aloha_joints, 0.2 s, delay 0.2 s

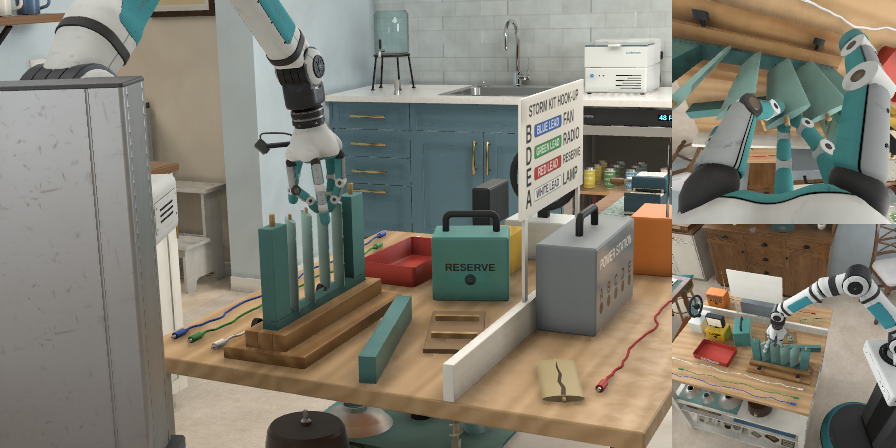R joints 25 38 95 -6 39 44, 599 -272 231, 9 -12 -99, 41 -90 14, 6, tips 0 -12 145, 89 -29 145, 6 8 147, -6 8 148, -89 -29 145. Torso joints 867. Base. Camera -1334 -474 620, 97 9 -21, 8 -100 -4
[0.441, 0.662, 1.661, -0.104, 0.689, 0.776, 0.04, 0.000, -0.012, 0.145, 0.089, -0.029, 0.145, 0.006, 0.008, 0.147, -0.006, 0.008, 0.148, -0.089, -0.029, 0.145, 0.867, 0.000, 0.000, 0.000]

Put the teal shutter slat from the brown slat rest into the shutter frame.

[0.440, 0.674, 1.661, -0.106, 0.678, 0.778, 0.00, -0.002, 0.004, 0.135, 0.089, -0.029, 0.145, -0.005, -0.008, 0.134, 0.002, 0.000, 0.142, -0.089, -0.029, 0.145, 0.867, 0.000, 0.000, 0.000]
